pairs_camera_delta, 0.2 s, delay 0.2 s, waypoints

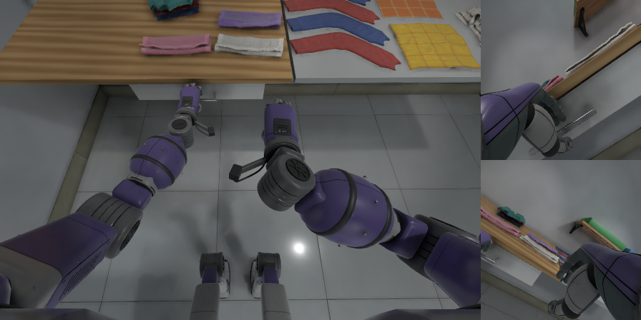R 73 -89 489, 5 -10 99, 9 -99 -11, 40, tips 15 20 125, 21 74 126, 4 74 125, -13 75 122. L -153 -224 725, 0 -24 97, 0 97 24, 28, tips 15 -25 124, 21 -69 125, 4 -68 125, -12 -69 121. Base. Head 0 66. Camera 1263, 0 -41 -91

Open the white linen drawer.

R: position x=+0 y=-1 z=+0 rotation rx=+0.7 ry=+0.1 rz=+0.0 grip=-1 thumb thumb_x=+0 thumb_y=+0 thumb_z=+0 index index_x=+0 index_y=+0 index_z=+0 middle middle_x=+0 middle_y=+0 middle_z=+0 ring ring_x=+0 ring_y=+0 ring_z=+0 | L: position x=+0 y=-3 z=+17 grip=-1 thumb thumb_x=+0 thumb_y=+0 thumb_z=+0 index index_x=+0 index_y=+0 index_z=+0 middle middle_x=+0 middle_y=+1 middle_z=+0 ring ring_x=+0 ring_y=+0 ring_z=+0 | base forward=-1 left=+0 turn_left=+0.0 | head pan=+0.1 tilt=-0.6
